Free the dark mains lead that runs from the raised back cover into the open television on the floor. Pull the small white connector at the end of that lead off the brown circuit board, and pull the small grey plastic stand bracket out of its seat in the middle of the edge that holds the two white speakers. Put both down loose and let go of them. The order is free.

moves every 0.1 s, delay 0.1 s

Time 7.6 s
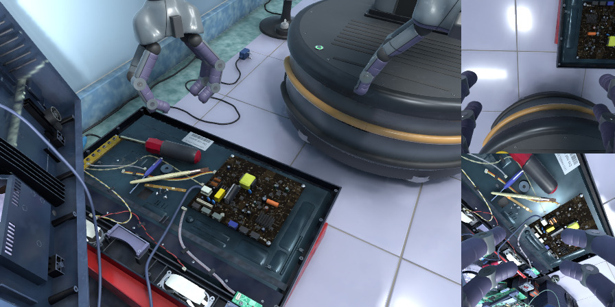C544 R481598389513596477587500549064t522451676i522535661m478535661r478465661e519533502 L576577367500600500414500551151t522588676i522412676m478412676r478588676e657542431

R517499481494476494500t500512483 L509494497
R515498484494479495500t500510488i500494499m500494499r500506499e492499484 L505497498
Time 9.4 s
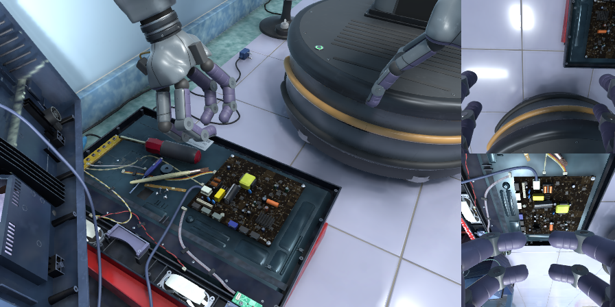C544 R494608377539589477550500587024t522478656i522522656m478522656r478478656e512542491 L581585365500600500414500551151t522588676i522412676m478412676r478588676e659553431

R500520500e500520499 L500520500e501520500
R500520500e500520499 L500519500e500520500
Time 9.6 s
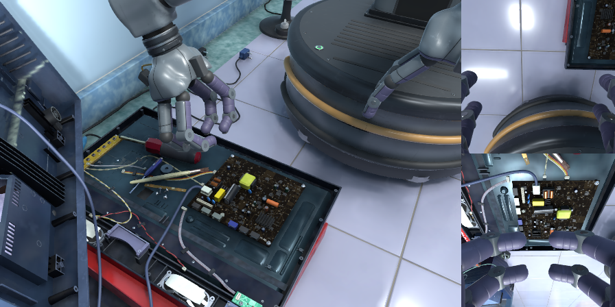C544 R494613376539589477550500587024t522478656i522522656m478522656r478478656e512546490 L581590365500600500414500551151t522588676i522412676m478412676r478588676e659557431

R500520500e500520500 L500520500e500520500
R500518500e499520500 L500519500e500520500
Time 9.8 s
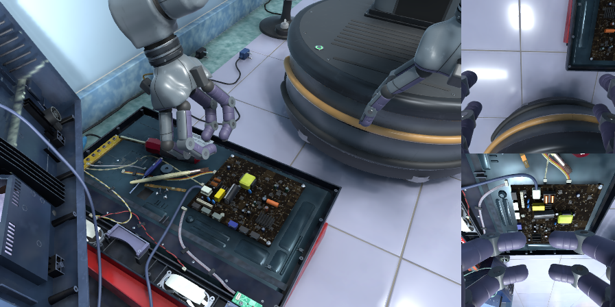C544 R494617376539589477550500587024t522478656i522522656m478522656r478478656e512551490 L581595365500600500414500551151t522588676i522412676m478412676r478588676e659562431

R500518500e499520500 L500518500e500520500
R500519500e500520499 L500518500e500520500
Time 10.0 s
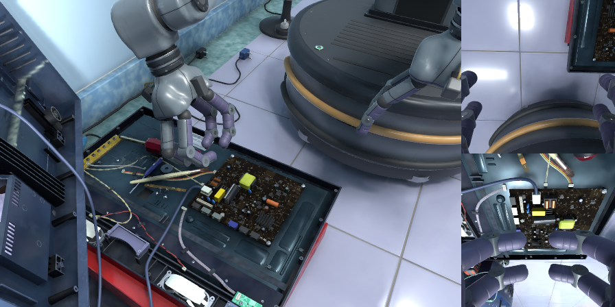C544 R494621376539589477550500587024t522478656i522522656m478522656r478478656e512553491 L581598365500600500414500551151t522588676i522412676m478412676r478588676e659564431

R500520500e500520499 L500520500e500520501
R500520500e500520499 L500521500e500520501
